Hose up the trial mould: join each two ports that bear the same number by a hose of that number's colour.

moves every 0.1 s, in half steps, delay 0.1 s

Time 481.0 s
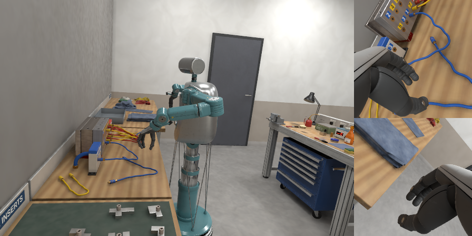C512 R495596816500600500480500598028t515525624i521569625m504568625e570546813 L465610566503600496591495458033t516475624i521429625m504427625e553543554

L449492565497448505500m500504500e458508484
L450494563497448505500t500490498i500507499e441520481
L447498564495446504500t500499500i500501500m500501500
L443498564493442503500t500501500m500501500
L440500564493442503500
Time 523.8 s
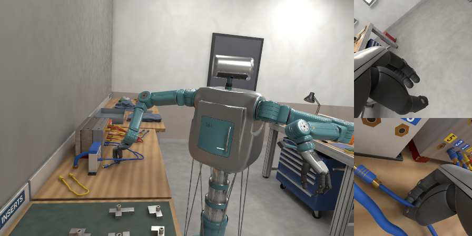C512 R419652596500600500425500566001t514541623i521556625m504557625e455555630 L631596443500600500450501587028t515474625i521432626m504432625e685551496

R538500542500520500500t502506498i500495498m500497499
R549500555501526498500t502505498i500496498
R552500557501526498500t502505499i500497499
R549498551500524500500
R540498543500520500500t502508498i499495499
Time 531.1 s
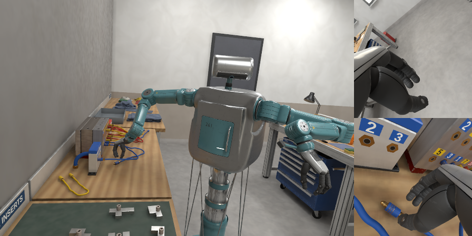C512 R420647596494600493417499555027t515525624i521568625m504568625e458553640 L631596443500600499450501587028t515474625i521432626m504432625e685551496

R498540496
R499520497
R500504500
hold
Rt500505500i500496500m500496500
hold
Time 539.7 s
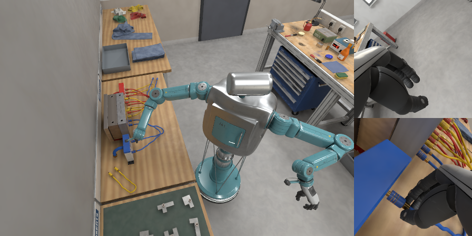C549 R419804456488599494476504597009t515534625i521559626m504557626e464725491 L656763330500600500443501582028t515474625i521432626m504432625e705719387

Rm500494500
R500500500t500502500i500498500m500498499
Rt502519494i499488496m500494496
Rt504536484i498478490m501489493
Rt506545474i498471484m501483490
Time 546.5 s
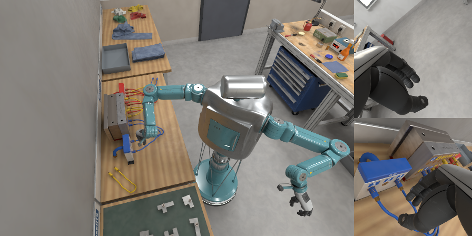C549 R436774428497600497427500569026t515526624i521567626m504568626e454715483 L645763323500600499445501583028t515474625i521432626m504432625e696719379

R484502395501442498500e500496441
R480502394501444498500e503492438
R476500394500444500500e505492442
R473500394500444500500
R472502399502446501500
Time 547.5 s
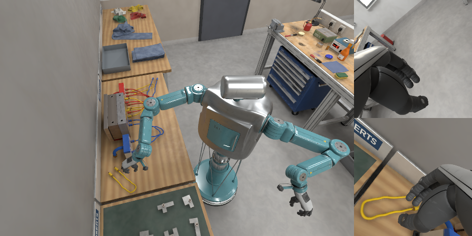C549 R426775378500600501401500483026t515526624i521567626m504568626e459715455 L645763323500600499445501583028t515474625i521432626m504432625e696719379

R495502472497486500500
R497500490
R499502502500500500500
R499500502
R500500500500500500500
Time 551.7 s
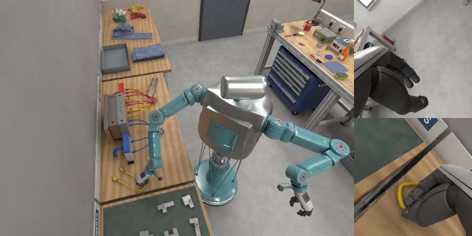C549 R443819379499600500408500460004t515538624i520556625m504557625e463735454 L645763323500600500445501583028t515474625i521432626m504432625e696719379

R575502529500482497500t501505499
R574504531501482498500t501504499i501497499m500498499e490498527
R571502534500482500500t501503499i501498499e491496523
R571502534500482500500
R570502536501482498500t500502500i500499500
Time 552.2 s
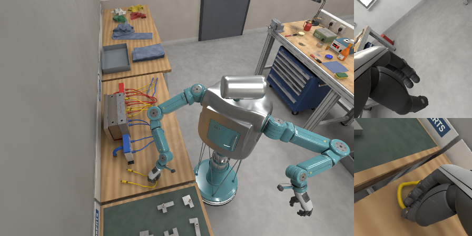C549 R461819387499600499416499446004t515537624i521556625m505557625e461734461 L645764323500600500445501583028t515474625i521432626m504432625e696719379

R569502537501482498500i500498500
R569502537501484498500t500505499i500497499
R568502539501484498500t500504499e499506514
R568502539501484498500t500503499e499504512
R567502541500484500500i500498499e502508511
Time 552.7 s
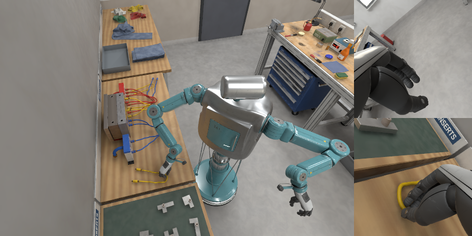C549 R479819396500600500425500434004t515537624i521556625m504558625e460736466 L645763323500600499445501583028t515474625i521432626m504432625e696719379

R565502540500486500500t500502500i500498500e502512511
R559500538501486498500m500498500e503512510
R548502532501488498500t500501500i500499500e503510507
R528502520t500502499i500498499
Rm500497499
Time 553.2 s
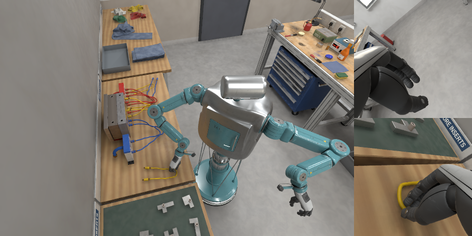C549 R493819405500600500433500425004t515537625i521556626m504558626e461738468 L645764323500600500445501583028t515474625i521432626m504432625e696719379

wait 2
Ri500499500
Rt500496500i500505501m499504500
Rt500486500i500515501m499514500
Rt500479500i500522500m500517499
Rt500481500i500519500m500518500
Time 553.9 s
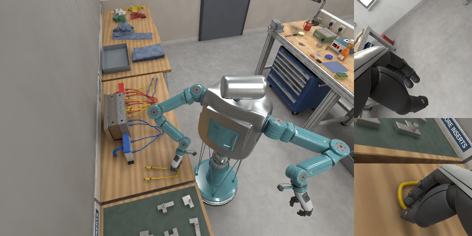C549 R494819406500600500434500425020t515530625i521564626m504565626e461739468 L645764323500600500445501583028t515474625i521432626m504432625e696719379

Ri500514499
Ri500505500m500506500
hold
Ri500499500
hold
R501500498499500502500
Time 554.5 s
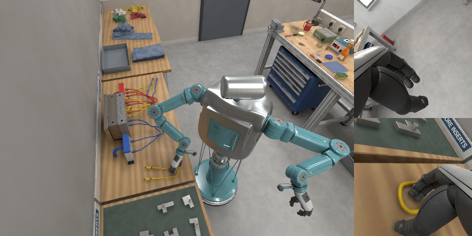C549 R494819406500600500434500425050t515514624i521579625m504579625e461739468 L645763323500600500445501583028t515474625i521432626m504432625e696719379

R500496497494500505500
R498494499487500511500
R497492498485500514500
R498490496485500514500
R498490496485500514500
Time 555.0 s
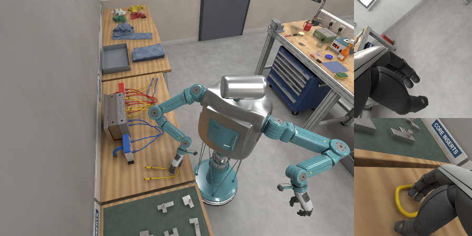C549 R493818404491599490434487426050t515514624i521579625m504579625e462741469 L645763323500600500445501583028t515474625i521432626m504432625e696719379

R498492496485500514500
R495492496483500513500
R495492496483500513500
R495492496485500514500e505508496
R498488496486500512500
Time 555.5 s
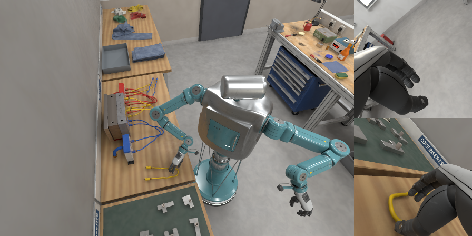C549 R491815403479595476437469429050t515514624i521579625m504579625e463744469 L645763323500600499445501583028t515474625i521432626m504432625e696719379

R498466496489500509500
R498444499494500505500
R498428499e484468506
R500422500e483464503
R500420500e482462504
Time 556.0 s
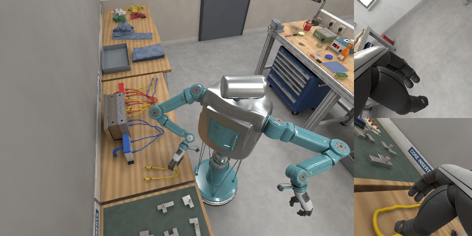C549 R491800402475592471439462431050t515514624i521579625m504579625e461739470 L645764323500600499445501583028t515474625i521432626m504432625e696719379

R498422499e485464504
R497432488
R494446478
R496468482
hold
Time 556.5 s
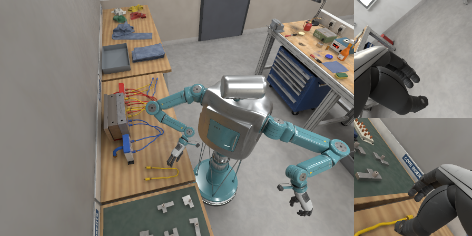C549 R490785399475593471438462431050t515514624i521579625m504579625e458732470 L645764323500600500445501583028t515474625i521432626m504432625e696719379

hold
hold
R491470479t500506500i500494500m500494500
R480440463501504498500t500511500i500489500m500489500e492460484
R458432480505516496500t501510499i500494499m500497499e488452496
R437444509507528493500t500501500i500499500m500499500e486456522
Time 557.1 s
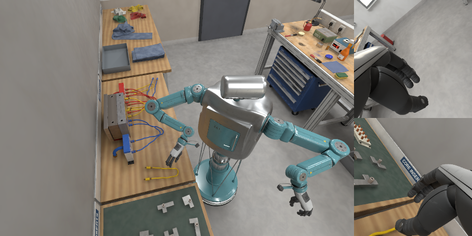C549 R487776395475593473437463432036t515521625i521572625m504572625e457726468 L645763323500600499444501583028t515474625i521432626m504432625e696719379

R414460544509538491500t500502500i500497500m500497500e487464555
R400474571508546489500t500508498i500494499e489466581
R395482594509550487500t502525493i499483496m500491498e494470604
R396484610509552484500t499500500i499500500m500499500e505470617
R402486626507550483500t501508499i500495499m500496499e520470630
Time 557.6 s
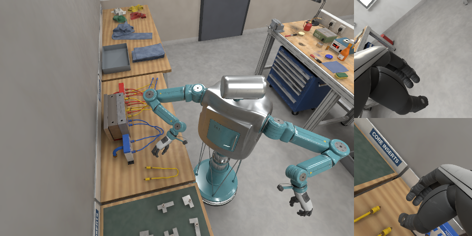C549 R463768412478597489412476459012t516536621i521561623m504567624e455717491 L645763323500600500445501583028t515474625i521432626m504432625e696719379

R409488639504550484500t499488503i501508502m500502501e534470638
R424488650503550485500t500493502
R441490654503550485500
R459490653502550484500
R476492643500548483500
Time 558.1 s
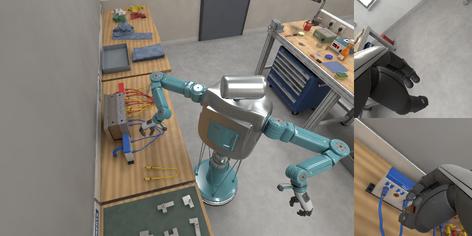C549 R444765450491600500400491502026t515526624i521568625m504568625e469710526 L645764323500600500445500583028t515474625i521432626m504432625e696719379

R490492613499540487500t500499500
R498494578500528493500
R501498540501514496500
hold
hold
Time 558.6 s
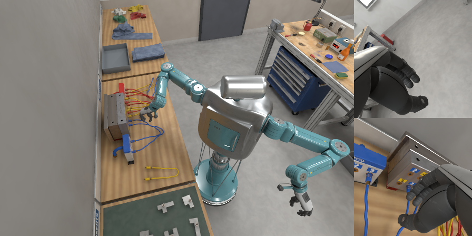C549 R442764473500600500404500528027t515526624i521568625m504568625e480708538 L645764323500600500444501583028t515474625i521432626m504432625e696719379

hold
B499498499
B499493495
B498486490
B496478484
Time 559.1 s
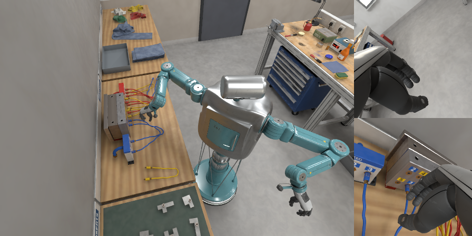C549 R441764475500600500404500529028t515526624i521568625m504568625e479708541 L643764323500600500445500584028t515474625i521432626m504432625e693719380

B494470478
B493463473
B491457469
B490451465
B489446462
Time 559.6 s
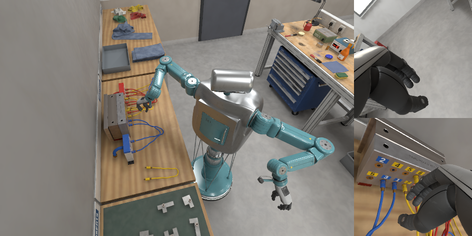C549 R431764503500600500407500538028t515526624i521568625m504568625e475708568 L617764333500600500454500589028t515474625i521432626m504432625e670719385

B488441458
B487437455
B486435453
B485433451
B485431450
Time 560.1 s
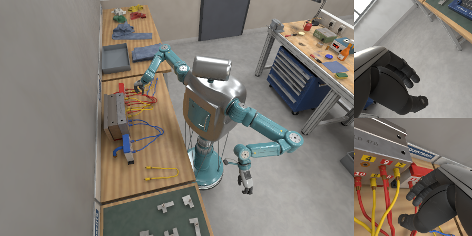C549 R420764555500600500415500553028t515526624i521568625m504568625e474708612 L575764356500600500469501595028t515474625i521432626m504432625e635719398

B485431450
B485431450
B485432451
B486434453
B487437455
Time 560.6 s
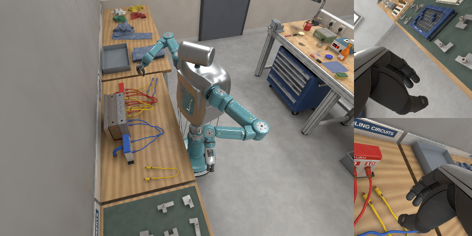C549 R418764615500600500427500568028t515526624i521568625m504568625e482708660 L532763390500600499488501599028t515474625i521432626m504432625e600719420

B488441457
B488445460
B489450464
B491455468
B493462472
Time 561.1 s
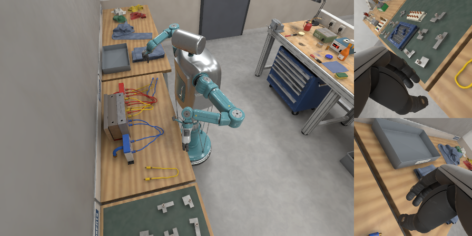C549 R425764662500600500438500578028t515526624i521568625m504568625e495708696 L504763423500600499503501600028t515474625i521432626m504432625e576719441

B494469477
B496476483
R502498497 B497483488
B498491493
hold
